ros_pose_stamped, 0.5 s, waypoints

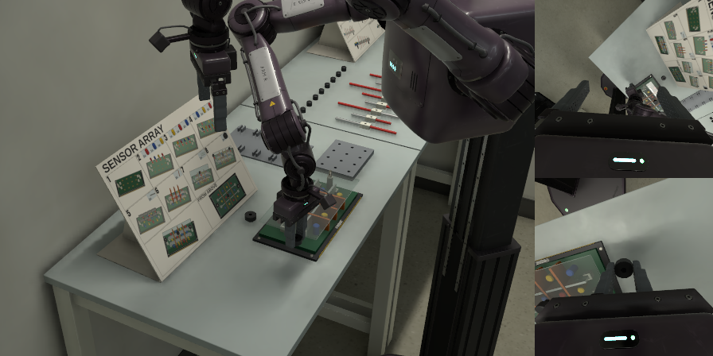R 318 -82 937, 0 0 -100, 83 55 0, 28. L 512 -12 1336, 0 0 -100, 0 -100 0, 110. Base. Camera 764 1111 1967, -25 -79 -56, -95 30 0
right_pose: {position: {x: 0.3176, y: -0.0818, z: 0.9366}, orientation: {x: -0.472, y: -0.881, z: -0.003, w: 0.000}}
right_gripper: {position: 0.0277}
left_pose: {position: {x: 0.5121, y: -0.0117, z: 1.3359}, orientation: {x: -1.000, y: 0.000, z: 0.001, w: 0.000}}
left_gripper: {position: 0.1100}
base: {forward: 0.0000, left: 0.0000, turn_left: 0.000}

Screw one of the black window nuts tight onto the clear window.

right_pose: {position: {x: 0.3039, y: -0.1627, z: 0.9703}, orientation: {x: -0.360, y: -0.933, z: -0.004, w: 0.001}}
right_gripper: {position: 0.0199}
left_pose: {position: {x: 0.5117, y: -0.0123, z: 1.3361}, orientation: {x: -1.000, y: 0.000, z: 0.001, w: 0.001}}
